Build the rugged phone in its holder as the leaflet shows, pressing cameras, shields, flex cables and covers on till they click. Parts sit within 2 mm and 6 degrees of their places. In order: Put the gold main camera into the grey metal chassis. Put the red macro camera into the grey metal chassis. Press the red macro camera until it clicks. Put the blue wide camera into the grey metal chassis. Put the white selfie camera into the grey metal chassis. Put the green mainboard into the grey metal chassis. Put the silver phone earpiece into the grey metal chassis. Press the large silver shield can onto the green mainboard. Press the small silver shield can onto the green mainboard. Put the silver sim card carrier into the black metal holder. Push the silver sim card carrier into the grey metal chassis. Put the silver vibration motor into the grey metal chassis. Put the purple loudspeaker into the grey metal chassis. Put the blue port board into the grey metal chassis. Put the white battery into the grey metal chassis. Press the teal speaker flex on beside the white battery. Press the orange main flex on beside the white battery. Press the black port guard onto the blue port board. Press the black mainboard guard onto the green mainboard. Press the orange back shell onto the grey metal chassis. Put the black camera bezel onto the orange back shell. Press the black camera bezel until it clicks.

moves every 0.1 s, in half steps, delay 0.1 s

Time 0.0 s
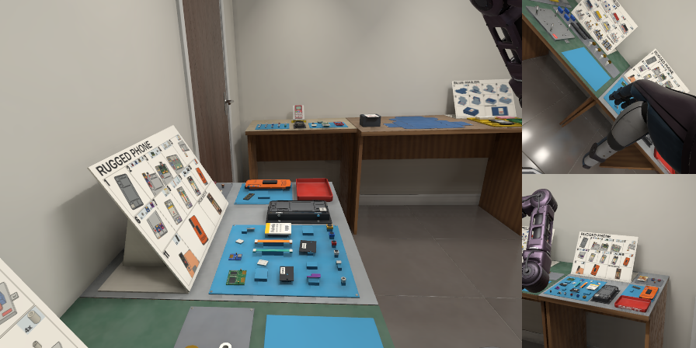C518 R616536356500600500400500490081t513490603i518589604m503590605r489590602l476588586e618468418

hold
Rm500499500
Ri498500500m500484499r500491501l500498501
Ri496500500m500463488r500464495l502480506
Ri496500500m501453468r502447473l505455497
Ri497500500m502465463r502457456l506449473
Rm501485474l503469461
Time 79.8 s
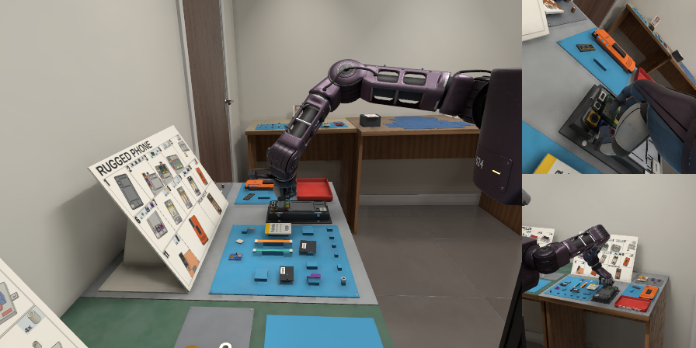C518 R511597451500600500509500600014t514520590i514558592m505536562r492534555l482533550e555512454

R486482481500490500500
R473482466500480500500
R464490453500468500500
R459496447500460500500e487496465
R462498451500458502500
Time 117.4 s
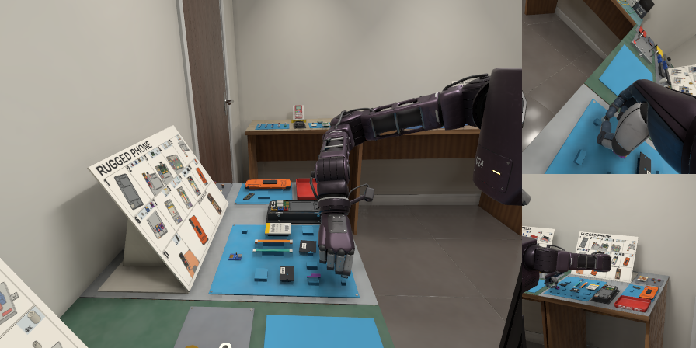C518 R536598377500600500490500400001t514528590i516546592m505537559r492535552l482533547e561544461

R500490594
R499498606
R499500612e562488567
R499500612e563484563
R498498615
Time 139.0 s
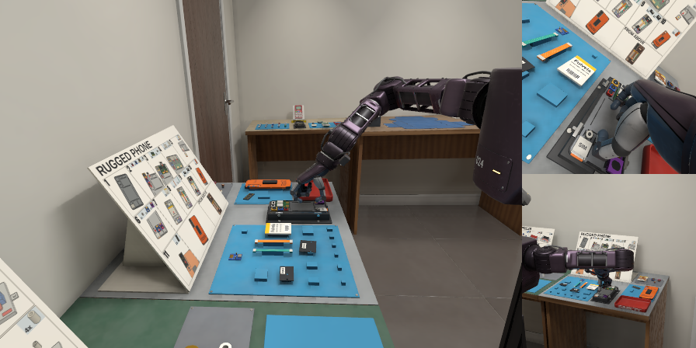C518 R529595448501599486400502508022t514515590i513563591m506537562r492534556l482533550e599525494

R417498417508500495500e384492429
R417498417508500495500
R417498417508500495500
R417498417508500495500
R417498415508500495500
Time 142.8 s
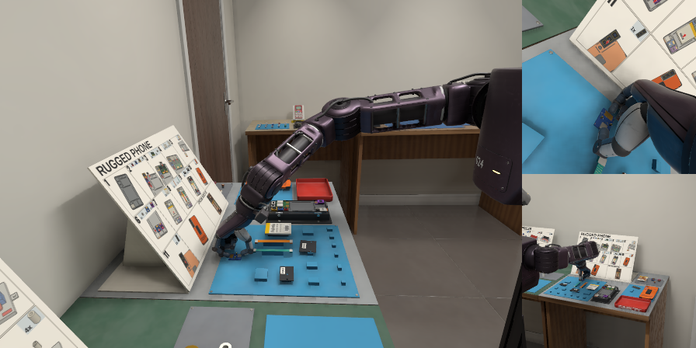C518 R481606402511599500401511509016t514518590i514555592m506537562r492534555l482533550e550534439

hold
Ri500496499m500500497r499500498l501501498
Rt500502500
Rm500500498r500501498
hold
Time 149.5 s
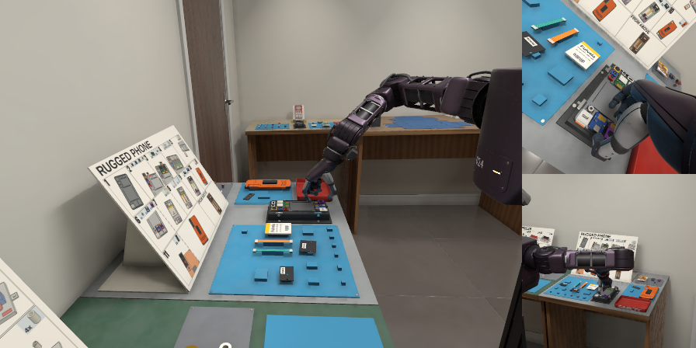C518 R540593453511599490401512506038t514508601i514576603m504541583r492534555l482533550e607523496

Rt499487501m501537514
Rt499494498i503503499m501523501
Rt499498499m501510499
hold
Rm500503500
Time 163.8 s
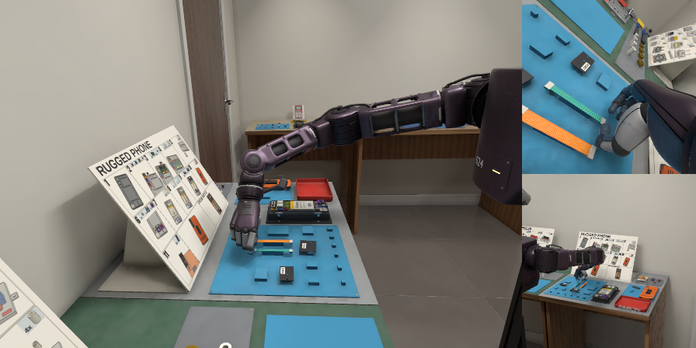C518 R492602404500600500483500401009t514524590i515555591m505536563r492534555l482532550e553540447

R502506496
hold
R502500498
Rt500502500i500498500
Rt500504500i500495500
hold
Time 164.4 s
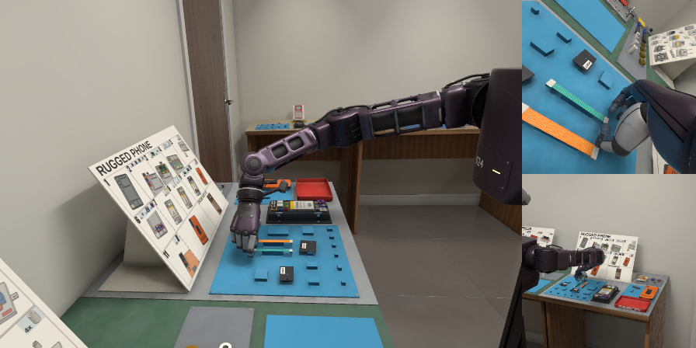C518 R492604404500600500483500401009t514524590i515555591m505536563r492534555l482532550e553541447

Rt500503500i500495500
Ri500495500
Ri500495500
Rt500497500i501495500
Rt500496500i501495500
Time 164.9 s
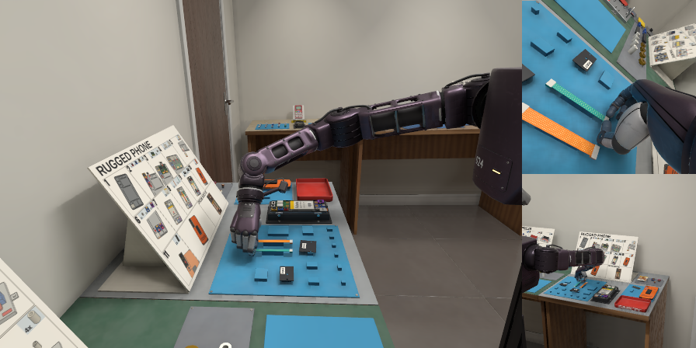C518 R492604404500600500483500401001t514529590i515548592m505536562r492534555l482532550e553541447

Rt500502499i500498499
Rt500506499i500498498m500500498r500500498l500501499
Rm500500497l500500498
Ri501496498r500500497
Rt501504498m500500497l500500498
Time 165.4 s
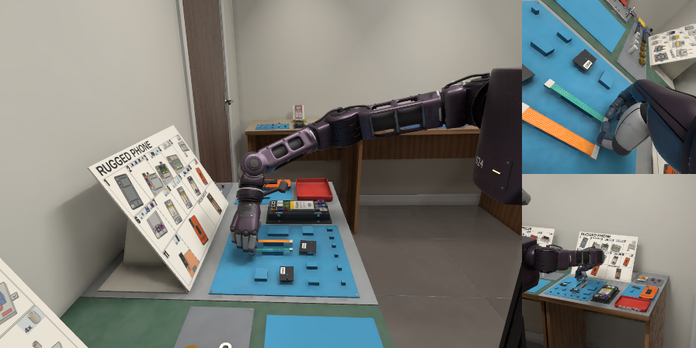C518 R492604404500600500483500401001t514528591i516546592m505536561r492534554l482533549e553541447

Rm500500497r500500498l500500498
Rr500500498
Rm500500498r500501498l500501498
R502498498
R502494498
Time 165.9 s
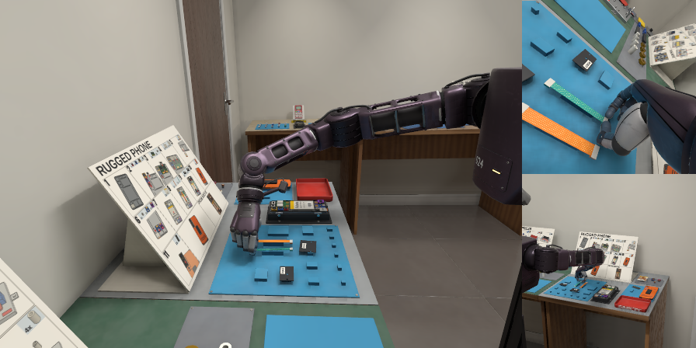C518 R492604404500600500483500401001t514527591i516545592m505537557r492534550l482533546e553541447

R502488498
R502480498
R502472498
R502464500
R502454502
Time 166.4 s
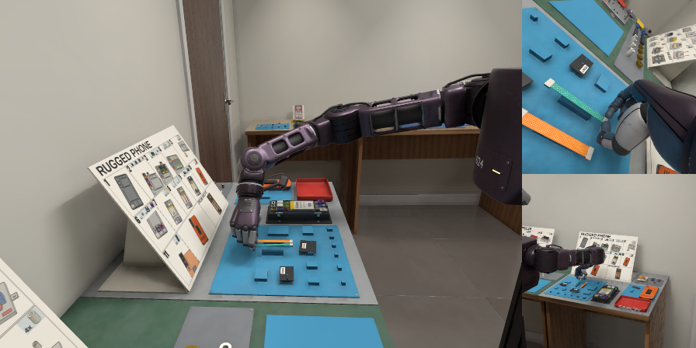C518 R492599403500600500483500401001t514527591i516545592m505537556r492535550l482534545e553539448

R505446508
R509444517
R517448539e516462545
R525460556
R532476570
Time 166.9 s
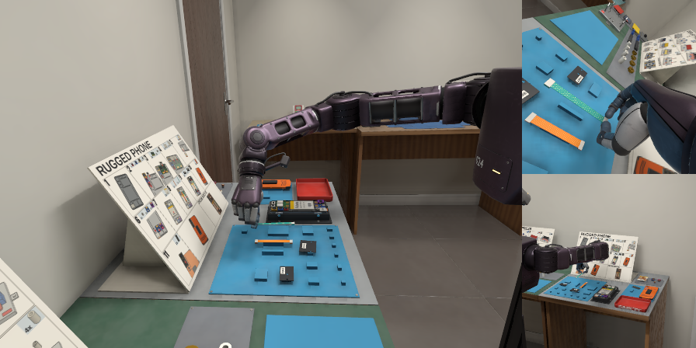C518 R494587409500600501483500401001t514527591i516545592m505537556r492535550l482534545e555532455

R534492573500500498500
R534498575
R534500575e534498551
R535500577500498498500e538498549
R535498577e538494545
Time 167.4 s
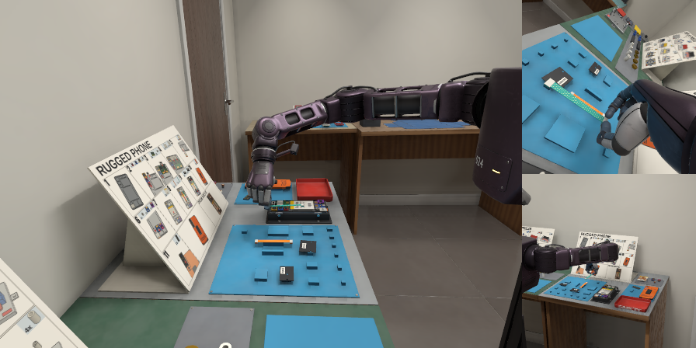C518 R502586427500600500483500401001t514527591i516545592m505537556r492535550l482534545e564529469

R533498578500500498500
R533498578
R532500572500500498500
R532500568
R529500564500500498500
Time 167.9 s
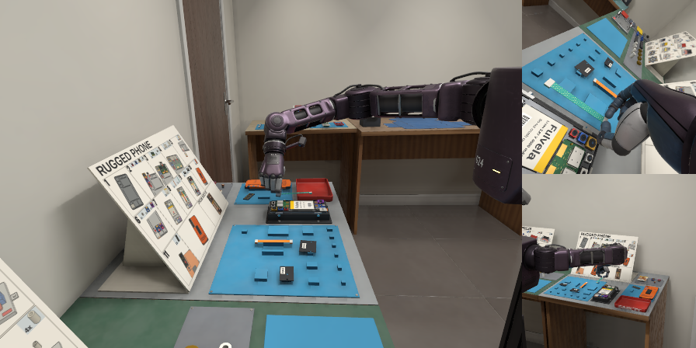C518 R510586446501600500483500401001t514527591i516545592m505537556r492535550l482534545e573529479

R525502558
R522504550
R519508541502500498500
R514514527t500505497i500497498m500501499r500501499e511502507
R509516515e506502503
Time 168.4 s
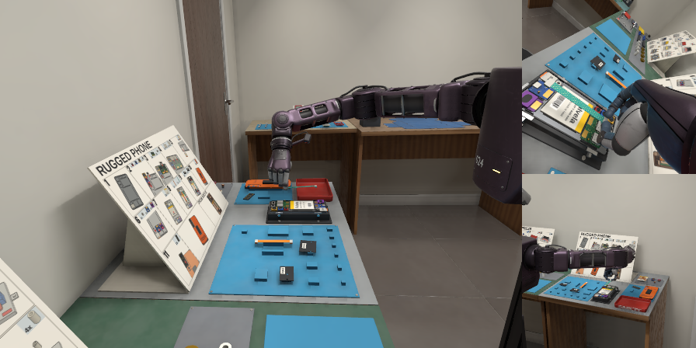C518 R516587459502600500483500401001t514527591i516545592m505537556r492535550l482534545e580530484

R505510508
R502504502
hold
hold
hold
R500506496500500502500
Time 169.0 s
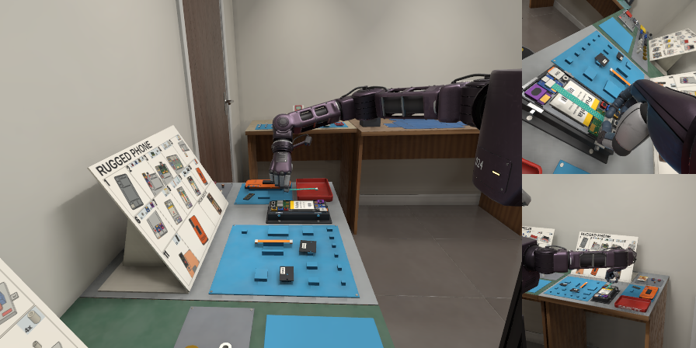C518 R516589460503600500483500401001t514528590i515546592m505538555r492536549l482534545e580531484

R500516496500500504500
R502522498500500504500
R502522498500500504500
R502520498500500504500
R500520498500502504500
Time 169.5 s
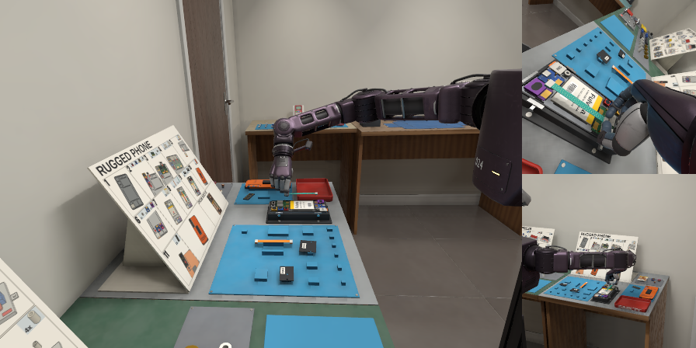C518 R516593460501600500483500401001t514528590i515546592m505538555r492536549l482534545e581533484

R502518498
R500512498
R500510498
R502508498
R502508498
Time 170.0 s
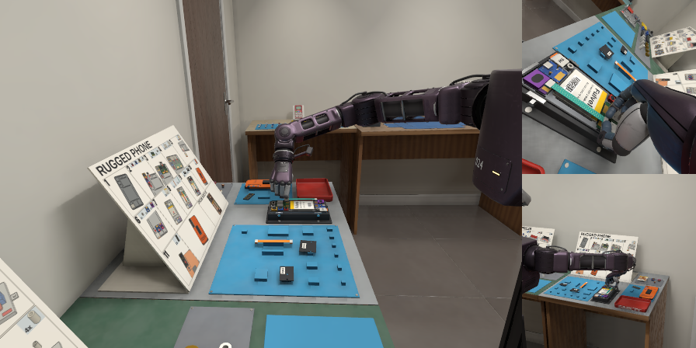C518 R516597460499600500482500402001t514528590i515546592m505538555r492536549l482534545e581535484

R502504498t500503499i500497499
Rt500501500i500499500
Rt500499500i500501500
Rt500496500i500504500
hold
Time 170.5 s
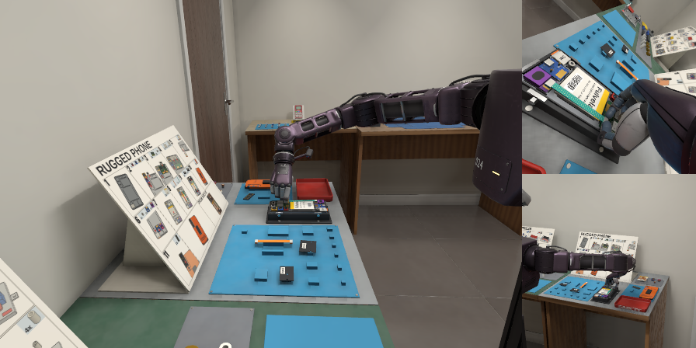C518 R516598460499600500482500402001t514528591i515546593m505538555r492536549l482534545e581536484

Rt500499500i499505500m500500502r500499502l500500501
Ri499503499m500499504r500498503l501499502
Rt501502500m500499506r500499502l501498503
Rm500500502r500500502
Rm500500502r500500502
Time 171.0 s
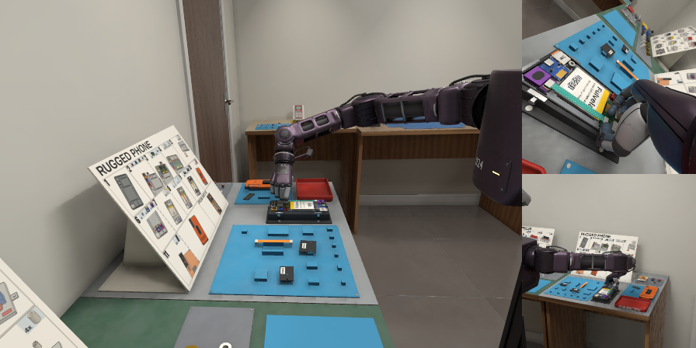C518 R516598460499600500482500402006t514526590i515552592m505536559r492534552l482533547e581536484

Rm500500502l500500501
Rm500500502r500500502
R502498498
R502494498m500500501r500500502l500500501
R504492498500506500500t499492500i499507500
R508488497500516500500l500501501
R512490499500528500500e530484522
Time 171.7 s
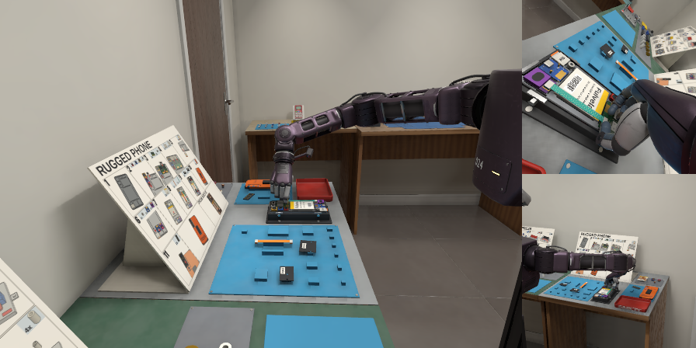C518 R516598460499600500481500402007t515525591i515554592m505536562r492534555l482532549e581535484

R514492499500536500500e538482525
R514496497498540500500i500501500e542484525
R512498497500540500500
R512500499500542500500
R512498499500542500500
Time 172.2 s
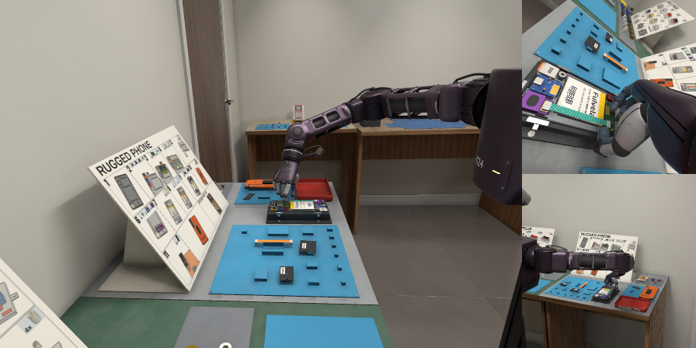C518 R519596460499600500454500411016t514519590i514560592m505536563r492534556l482533550e589532490

R512498499500542500500
R510498499500542500500
R510498497500542502500
R510498497498542502500
R510498497498540500500e517476509
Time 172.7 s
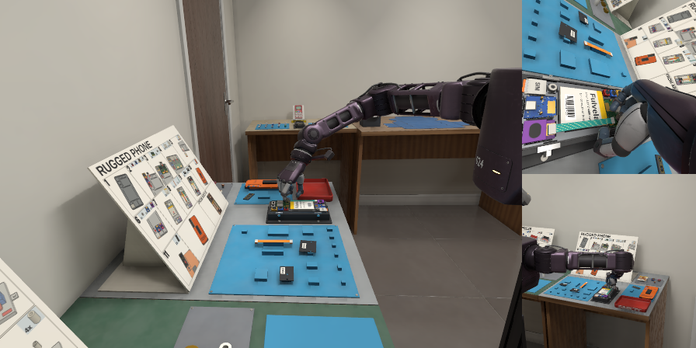C518 R521597460499600501426500433017t514519590i514560592m505536563r492534556l482533550e596528493

R510500499500542500500e510476505
R510500497500542500500
R512498497498542500500
R512498497498542500500
R512500499500542500500
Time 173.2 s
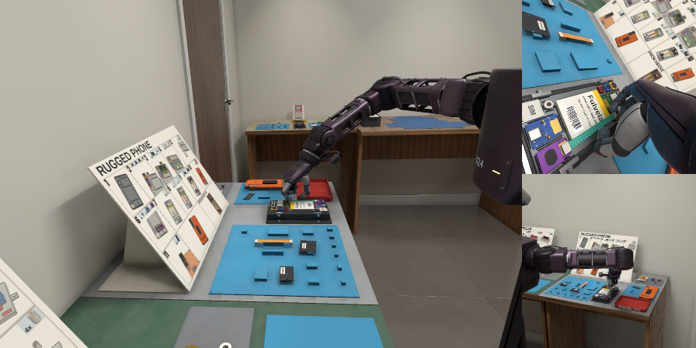C518 R523596460499600500408499461017t514519590i514560592m505536563r492534556l482533550e600525494

R510500497500542500500
R510500497500542500500
R512500499500540500500
R514502499500540500500
R512504499500530500500
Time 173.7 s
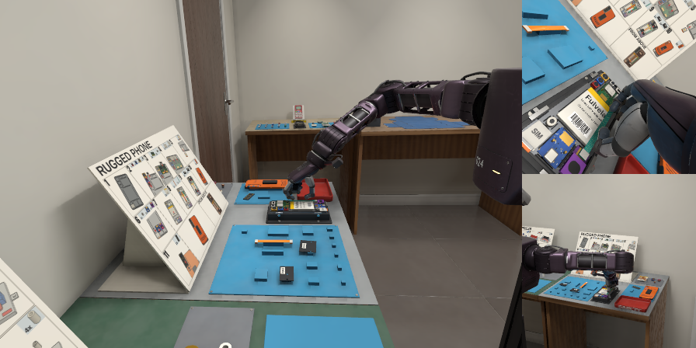C518 R526597460499600500400499495017t514519590i514560592m505536563r492534556l482533550e602528495

R506506498500516502500
R502508498
R500506498500500500500
R500506498
R502506498
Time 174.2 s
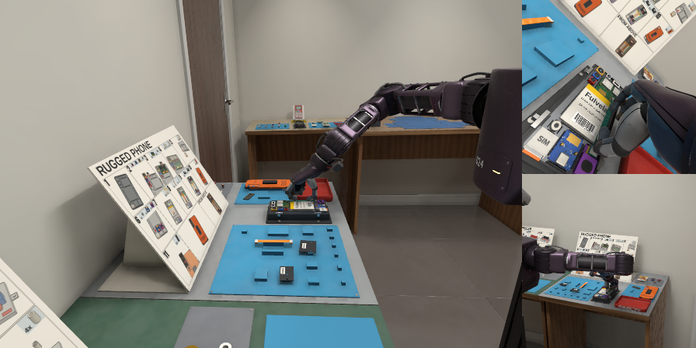C518 R527598460498600500400498509017t514519590i514560592m505536563r492534556l482533550e603529495

R502506498
hold
R500500498
R500494498
R500490498
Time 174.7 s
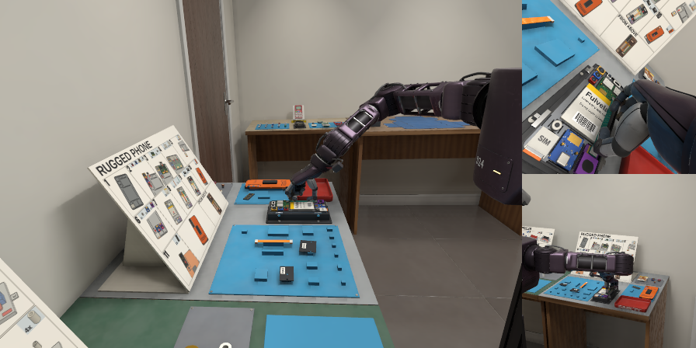C518 R527598460498600500400498508017t514519590i514560591m505536563r492534556l482533550e602529495

hold
hold
hold
R495490490500496500500t500503500i500498500
R488482479500490500500t500503499i500497499m500500499r500500499
